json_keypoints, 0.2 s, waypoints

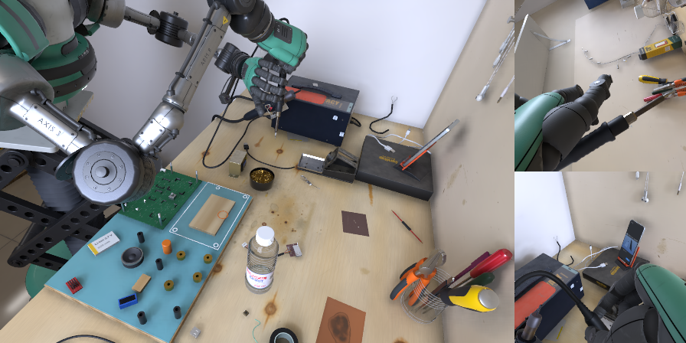R 582 -66 320, 11 63 -77, 99 -17 0, 2, tips 16 35 124, 16 59 125, 7 45 62, -11 43 56, -22 42 51. L 595 -87 250, 90 -41 -17, 35 89 -28, 0, tips 64 -95 80, 23 -80 105, 5 -84 111, -14 -78 106, -32 -69 91. Base. Camera 434 -728 558, 13 76 -64, 99 -10 7
{"right": {"points": [568.5, -141.3, 413.0, 570.9, -64.2, 320.4, 592.4, -67.9, 320.5], "thumb": [15.7, 35.2, 123.6], "index": [15.8, 58.9, 124.6], "middle": [6.8, 45.2, 62.2], "ring": [-10.5, 42.8, 56.1], "little": [-21.8, 41.7, 50.8]}, "left": {"points": [487.6, -38.2, 270.3, 598.9, -78.0, 247.3, 591.9, -95.8, 253.0], "thumb": [64.3, -95.4, 79.9], "index": [22.7, -80.3, 104.7], "middle": [4.6, -84.5, 111.1], "ring": [-13.6, -78.3, 106.1], "little": [-31.8, -68.5, 91.2]}, "base": [0.0, 0.0, 0.000]}

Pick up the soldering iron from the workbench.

{"right": {"points": [568.5, -141.5, 413.2, 571.8, -64.5, 320.7, 591.5, -67.9, 320.8], "thumb": [19.4, 58.0, 113.8], "index": [19.2, 37.7, 115.6], "middle": [6.7, 45.2, 62.2], "ring": [-10.0, 42.4, 56.0], "little": [-21.4, 41.7, 50.7]}, "left": {"points": [506.1, -46.6, 266.9, 617.4, -86.2, 243.9, 610.5, -104.1, 249.5], "thumb": [64.4, -95.2, 80.1], "index": [22.7, -80.2, 104.6], "middle": [4.8, -85.2, 112.0], "ring": [-13.6, -78.2, 106.0], "little": [-31.8, -68.4, 91.2]}, "base": [0.1, 0.0, 0.000]}
